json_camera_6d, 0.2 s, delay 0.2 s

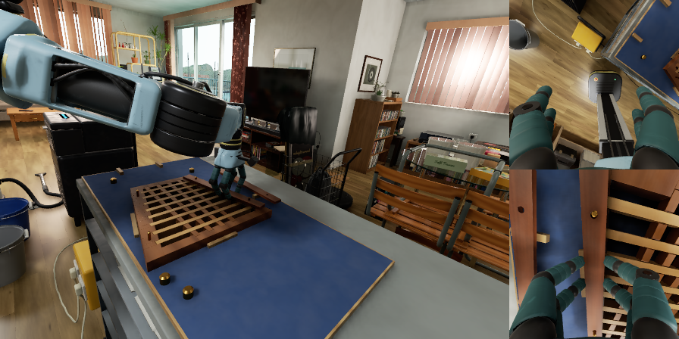R -78 63 735, -8 93 35, -55 25 -79, 23, tips 18 -19 131, 19 20 130, -19 20 130, -19 -20 131. L -649 -251 698, -8 93 35, 97 16 -20, 112, tips 19 66 131, 19 -66 131, -19 -66 131, -19 66 131. Base. Camera 372, 8 -93 -35
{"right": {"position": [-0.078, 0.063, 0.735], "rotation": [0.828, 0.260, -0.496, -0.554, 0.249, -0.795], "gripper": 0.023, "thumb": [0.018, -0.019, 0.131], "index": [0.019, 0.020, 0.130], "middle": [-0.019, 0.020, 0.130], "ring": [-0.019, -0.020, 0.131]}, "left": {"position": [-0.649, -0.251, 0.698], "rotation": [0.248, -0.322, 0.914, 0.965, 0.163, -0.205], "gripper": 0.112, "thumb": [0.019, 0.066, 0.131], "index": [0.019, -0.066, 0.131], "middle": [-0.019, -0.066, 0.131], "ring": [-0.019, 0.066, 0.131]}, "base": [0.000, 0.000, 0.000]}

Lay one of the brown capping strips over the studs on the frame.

{"right": {"position": [-0.078, 0.064, 0.735], "rotation": [0.829, 0.261, -0.496, -0.554, 0.250, -0.794], "gripper": 0.029, "thumb": [0.018, -0.022, 0.131], "index": [0.019, 0.023, 0.130], "middle": [-0.019, 0.023, 0.130], "ring": [-0.019, -0.022, 0.131]}, "left": {"position": [-0.649, -0.251, 0.698], "rotation": [0.248, -0.323, 0.913, 0.965, 0.163, -0.205], "gripper": 0.112, "thumb": [0.019, 0.066, 0.131], "index": [0.019, -0.066, 0.131], "middle": [-0.019, -0.066, 0.131], "ring": [-0.019, 0.066, 0.131]}, "base": [0.000, 0.000, 0.000]}
